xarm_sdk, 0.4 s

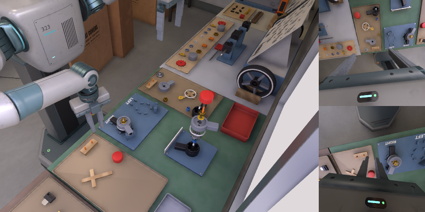R 451 -168 897, 0 1 -100, 34 94 1, 25. L 498 256 1134, 0 0 -100, 0 -100 0, 128. Base. Camera 941 -518 1642, -35 58 -74, 83 55 4
right.set_servo_cartesian([451.1, -168.4, 896.9, 179.6, 0.1, 160.0])
right.set_gripper_position(163)
left.set_servo_cartesian([497.8, 255.9, 1134.4, 179.9, 0.1, 0.1])
left.set_gripper_position(850)
base.move(0.0, 0.0, 0.0)

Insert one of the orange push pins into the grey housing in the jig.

right.set_servo_cartesian([432.2, -207.4, 865.0, 180.2, -0.3, 178.7])
left.set_servo_cartesian([498.4, 256.0, 1134.2, 179.9, 0.1, 0.1])
